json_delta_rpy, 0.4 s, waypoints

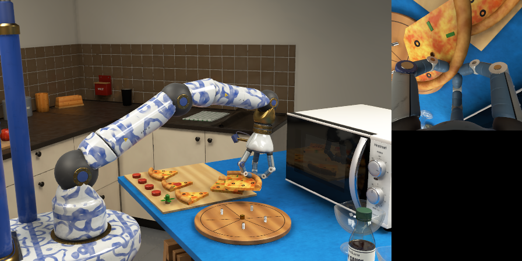R 631 38 80, -19 -3 -98, 98 5 -20, 15, tips 0 -22 132, 10 7 131, -10 7 131. Base. Camera -163 -1212 579, 41 88 -22, 90 -43 -2

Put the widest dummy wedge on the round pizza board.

{"arm": {"position": {"x": -33.3, "y": -57.2, "z": -11.8}, "rotation": {"roll": 0.0, "pitch": 9.5, "yaw": 28.2}, "grip": 0.00, "thumb": {"thumb_x": 0.0, "thumb_y": 10.1, "thumb_z": -6.6}, "index": {"index_x": 0.0, "index_y": -7.6, "index_z": -2.4}, "middle": {"middle_x": 0.3, "middle_y": -7.9, "middle_z": -3.5}}, "base": {"forward": 0.0, "left": -0.1, "turn_left": 0.0}}
